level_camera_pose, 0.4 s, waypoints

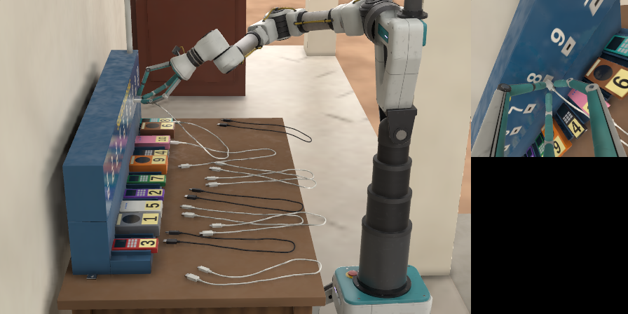R -298 839 2383, -79 61 -2, 61 79 4, 21, tips 0 -15 197, 17 8 198, -16 7 198. Base. Camera 1052, 0 40 91, 100 0 0
R425710846421561498561579504021t500500500i500500500m500500500 B500500500

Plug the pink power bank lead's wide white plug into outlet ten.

R446707846421561495560579506027t500495502i501502500m498503501
